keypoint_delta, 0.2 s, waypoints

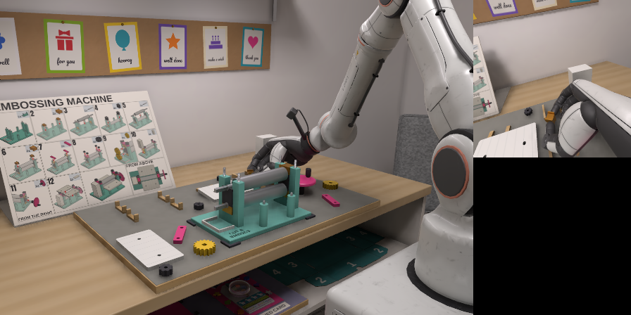R 46 387 1172, -69 71 -12, -17 0 99, 8, tips 24 45 155, 25 87 157, 9 61 105, -14 57 93, -30 55 84. Base. Camera 415, 0 27 96, 100 -2 0

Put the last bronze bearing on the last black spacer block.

R500501500498500507501500491t501504497i501494496m500500495r500500496l501500496 B500500500
